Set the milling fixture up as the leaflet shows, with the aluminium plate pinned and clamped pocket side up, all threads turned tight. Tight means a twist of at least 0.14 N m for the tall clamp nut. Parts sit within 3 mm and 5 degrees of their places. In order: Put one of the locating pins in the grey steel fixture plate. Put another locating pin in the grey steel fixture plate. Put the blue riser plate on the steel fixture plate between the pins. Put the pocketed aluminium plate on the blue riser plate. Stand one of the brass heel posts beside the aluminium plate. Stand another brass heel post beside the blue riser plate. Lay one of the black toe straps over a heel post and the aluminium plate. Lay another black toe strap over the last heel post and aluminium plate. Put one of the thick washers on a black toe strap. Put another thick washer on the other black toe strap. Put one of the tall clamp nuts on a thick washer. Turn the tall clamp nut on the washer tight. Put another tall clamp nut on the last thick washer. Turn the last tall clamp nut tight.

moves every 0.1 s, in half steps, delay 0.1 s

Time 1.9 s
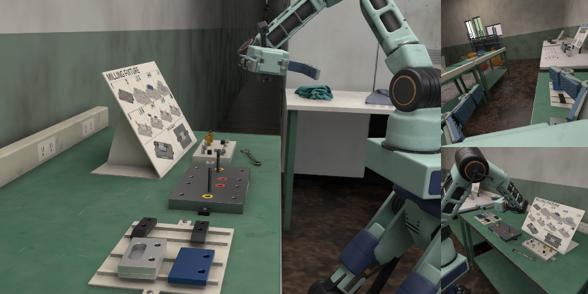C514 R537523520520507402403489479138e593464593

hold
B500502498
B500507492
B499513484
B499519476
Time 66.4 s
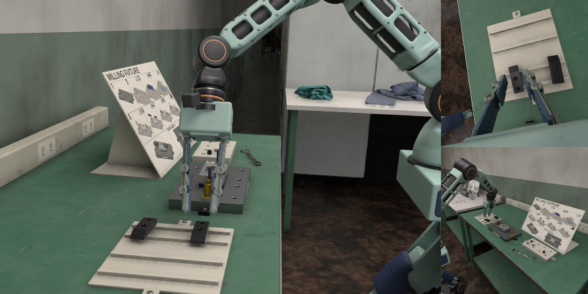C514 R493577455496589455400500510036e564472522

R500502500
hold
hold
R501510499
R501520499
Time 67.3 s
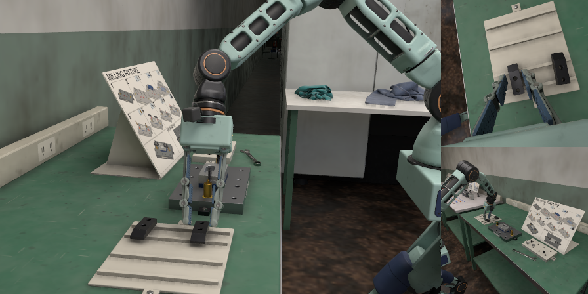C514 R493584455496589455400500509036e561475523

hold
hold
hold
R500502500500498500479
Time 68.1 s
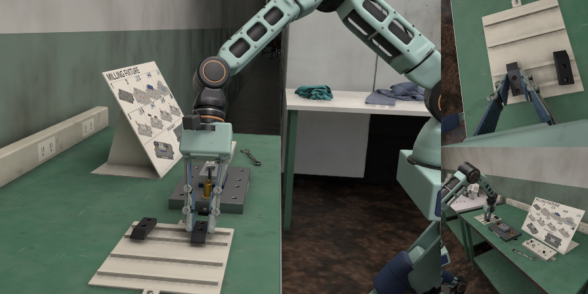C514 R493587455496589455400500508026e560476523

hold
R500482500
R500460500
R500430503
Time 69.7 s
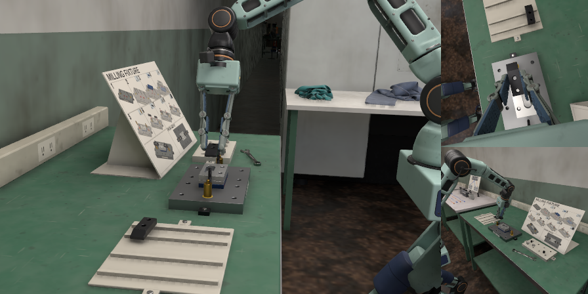C514 R498562512495589456401500511026e582464544

R508500617500502500500
R507506603
R507512589
R505520559
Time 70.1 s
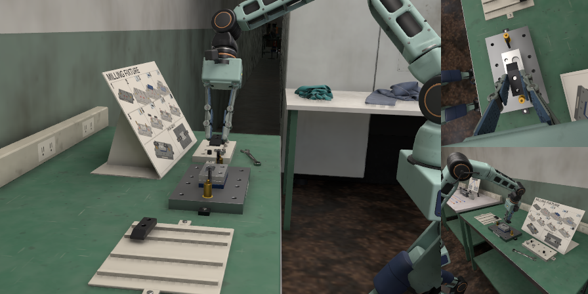C514 R500562534494589455401500512026e585467552

R504524531
R500516511
hold
hold
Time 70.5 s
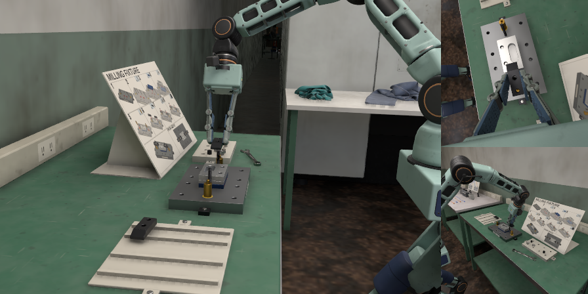C514 R501567543494589456401500512026e584470556

hold
hold
R500500500
R500504500
R503506500
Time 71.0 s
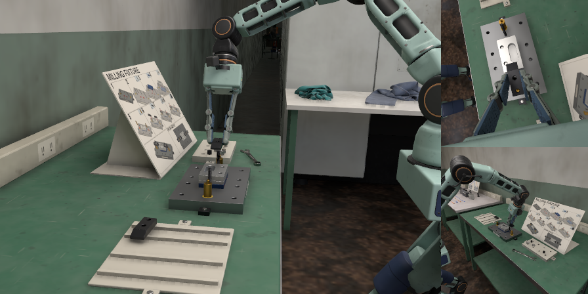C514 R501567543494589456401500512026e584470556

R504508498
R503508500500500497500
R500506500
R500506500500500500500
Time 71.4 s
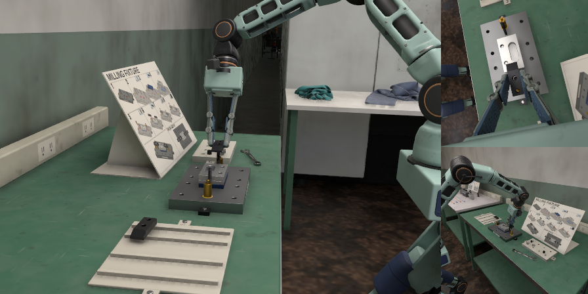C514 R501569543495589456401501512026e583471556

R501506501
R500508500
R500510500
R500510500
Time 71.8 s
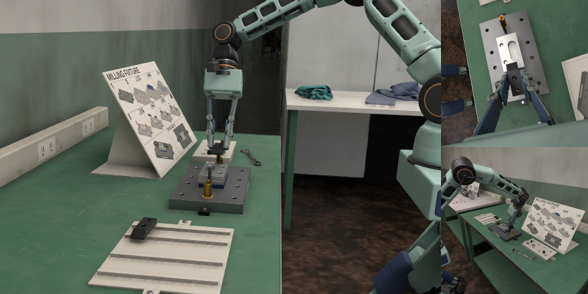C514 R501570543495589456401501512026e583471557

R500510500
R500510500
R500510500
R500510500
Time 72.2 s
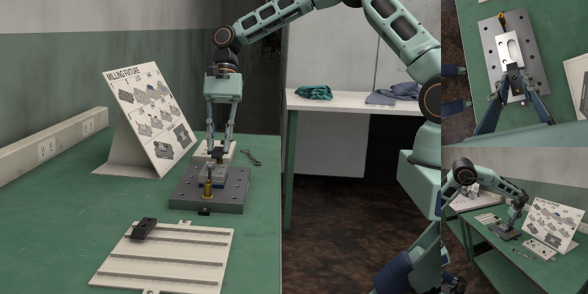C514 R501573543495589456401501512026e582472557

R500512500
R500510500
R501510501e500506508
R501508501
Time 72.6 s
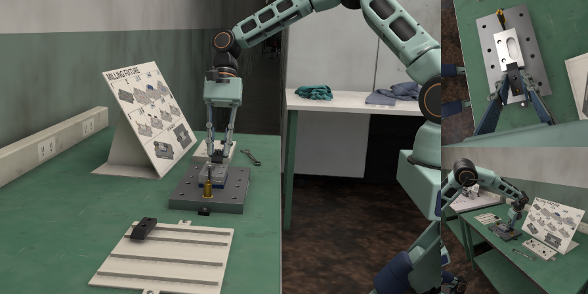C514 R501575543495589456401501512026e582473558

R500504500
hold
hold
R500502500500500500510
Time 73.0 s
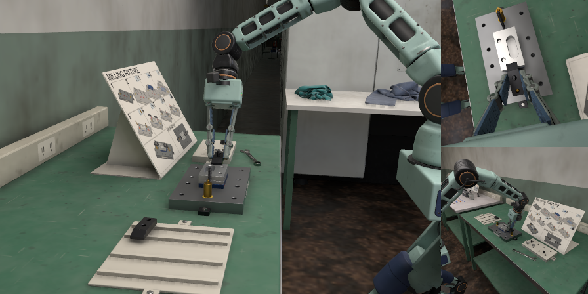C514 R502576543495589455401501512026e582474559

hold
hold
hold
R499490499
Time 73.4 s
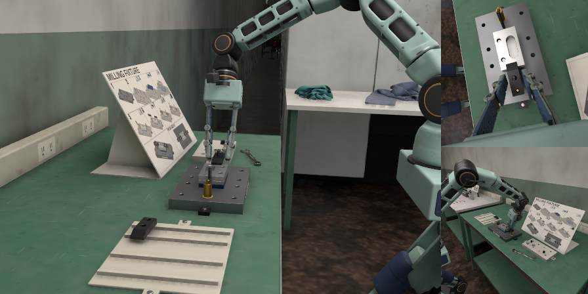C514 R501577543495589455401501512036e582474559

R497474494
R491458478
R482452452
R471464426500502500500
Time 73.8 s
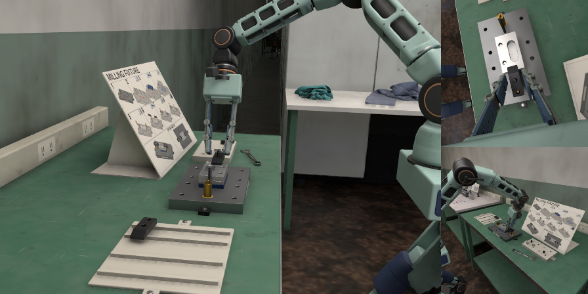C514 R501572541495589455401500512036e582472557

R463484405
R459498395499502499500e468504470
R457500394497504500500
R457500391
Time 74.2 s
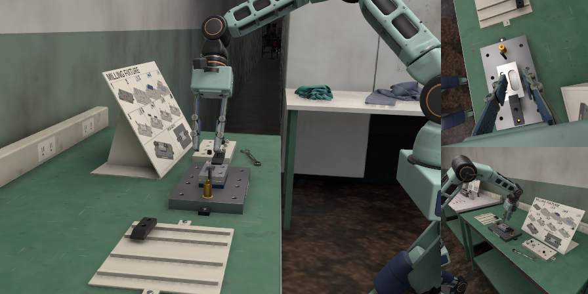C514 R493567522495589455401501514036e577470549

R457500394499502501500
R459500395497504503500
R457500394496504502500
R457500394497504500500e459522456
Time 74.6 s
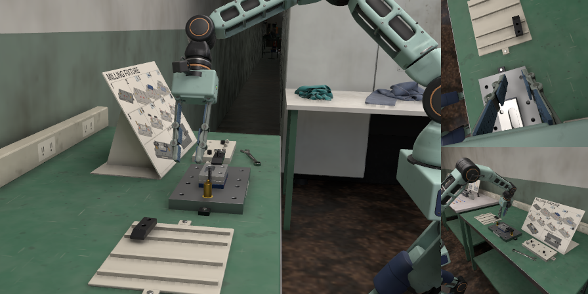C514 R483567498493589454401501516036e569472540

R457502394499504501500e461524454
R459504392
R459512395497502503500
R462528409
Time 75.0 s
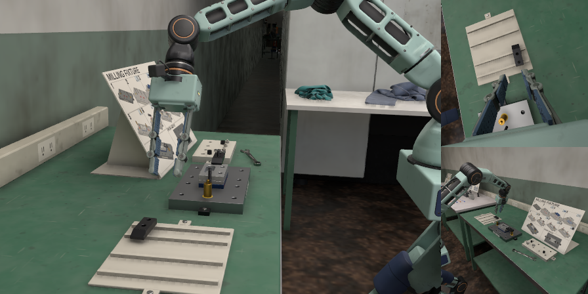C514 R475567477493588454402501518036e560478528

R471548431499504501500
R482554455
R491544480
R497528497
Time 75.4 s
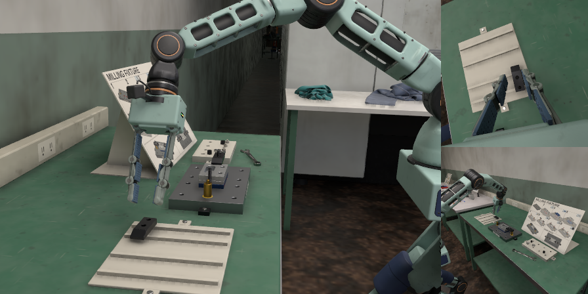C514 R467576458492588453402501519036e552486519

hold
hold
hold
hold
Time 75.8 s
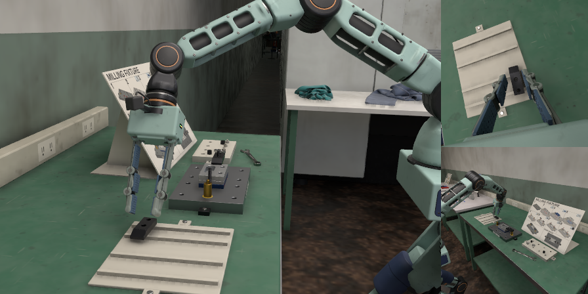C514 R467580458491588453402500520036e551487519

R501508501
R500518503
R500526503
R501526501
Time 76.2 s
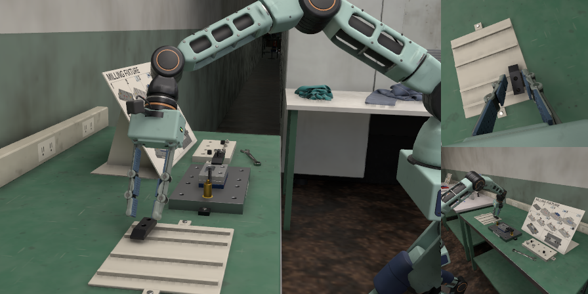C514 R467583458491588453402500520036e550488519

R501522501
R499516501
hold
hold
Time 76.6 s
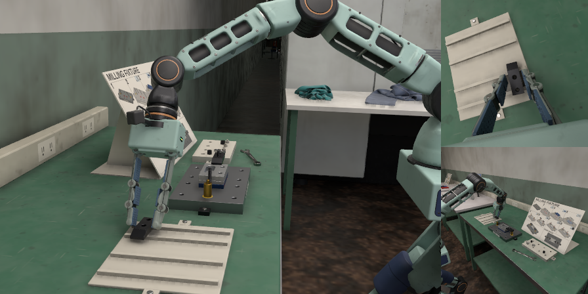C514 R467587458491588453402500520036e549490519

R501500499
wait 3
R500500500500500500479
hold
hold
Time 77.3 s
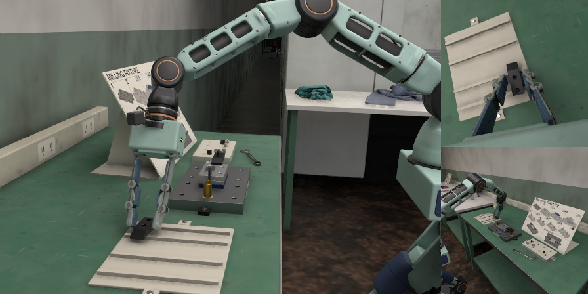C514 R467587458491588453402500520036e549490519

hold
hold
hold
R500490500
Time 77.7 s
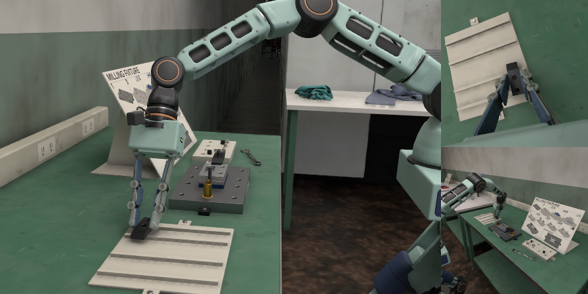C514 R467587458491588453402500520026e549490519

R500470500
R500446500503492500500e510486498
R501424501506482500500e505490491
R503426503508466500500
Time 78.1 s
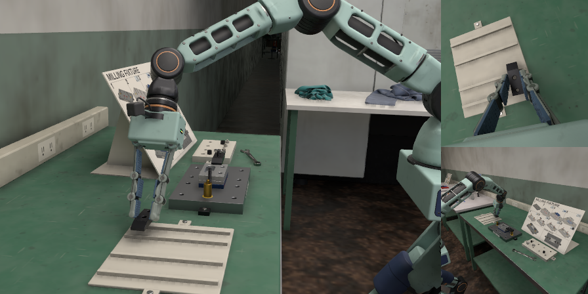C514 R467581458492588453401500517025e550488519

R506440505508448500500
R507458510510438501500
R509468514511436503500
R515470517511434505500
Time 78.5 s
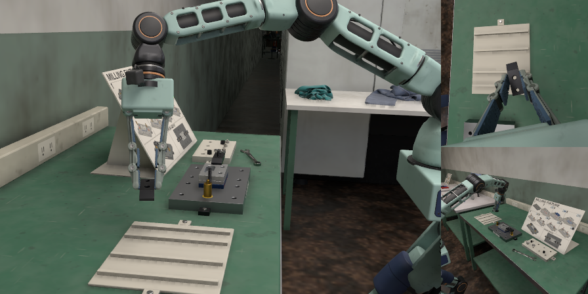C514 R468568459505591458401500489025e547493513

R516478521510434510500
R518482525509434517500
R519486526509436522500
R521486531509436525500
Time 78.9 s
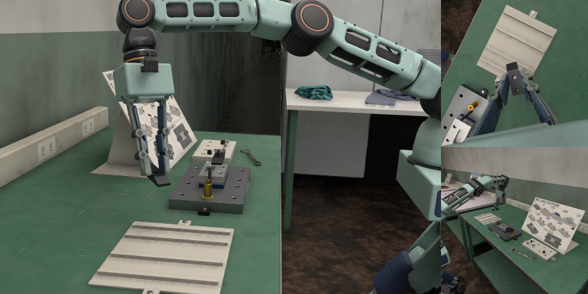C514 R471562464517595473422496438025e545498506

R521490531509438522500
R519494532509436520500e526456528
R519498529509438517500e522464526
R519500532510436512500
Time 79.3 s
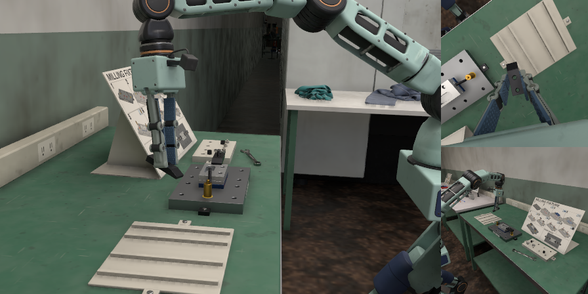C514 R476560471510599486462491408025e551486511

R522498532512436508500
R521498531511436503500
R521498533514436500500
R521500531515438495500
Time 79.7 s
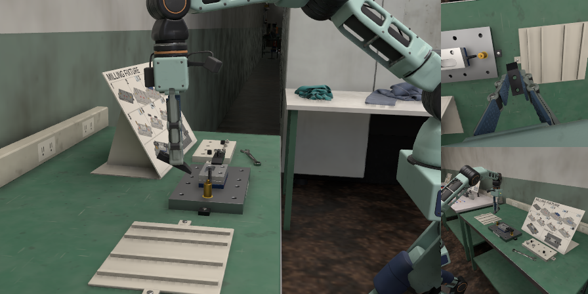C514 R480560477507600498510497401025e555480515

R522498529517438491500
R521500531519438488500
R521500533522438485500e493508490
R521500533522436482500
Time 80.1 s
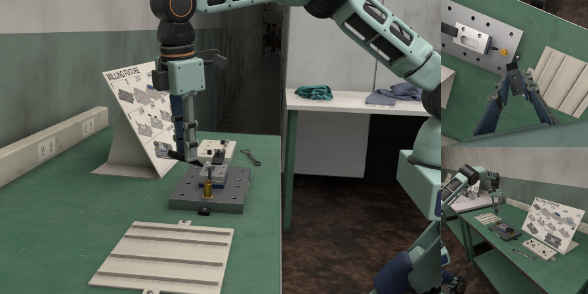C514 R485560484510598514555507417025e556479513

R521500531521438481500
R521500531521438481500
R522500532521438481500
R527508539516444483500
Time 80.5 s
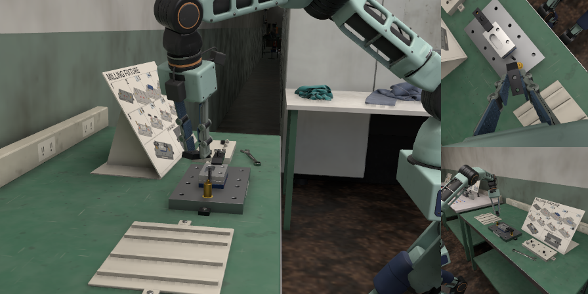C514 R489560491511593536588507454025e555480512

R530522547512456487500
R527534542508472491500
R516536524505488494500
R506526508
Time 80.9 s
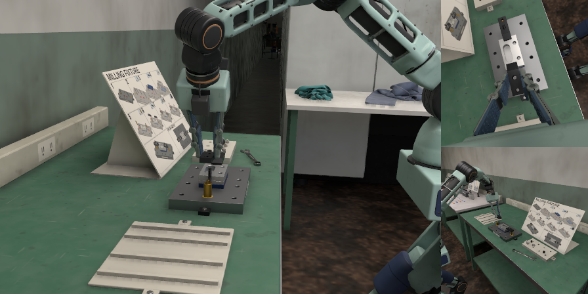C514 R495564501506587548599500487025e559475515

R501512501
hold
hold
hold
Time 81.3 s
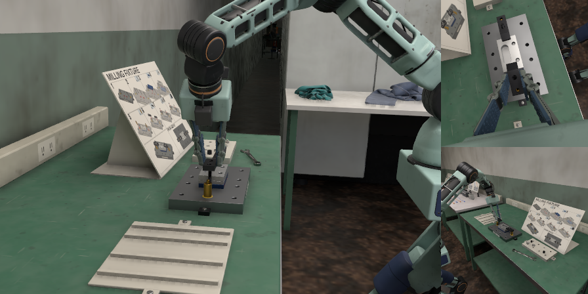C514 R496568501507587549599499488025e558476515

R500500500
R499502501501500501500
R497504503
R497504500e495506506
R499506499
